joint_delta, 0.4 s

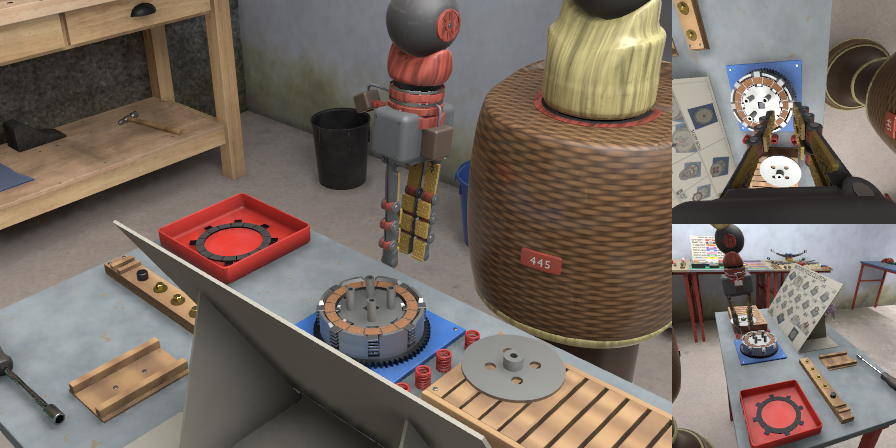R joints 15 -4 44 116 2 17 -96, 419 -102 112, 11 -2 -99, -97 19 -12, 30. Torso joints 271. Camera 1154 331 620, -71 -51 -49, -57 82 -3

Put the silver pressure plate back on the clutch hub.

R450508496490419517620540
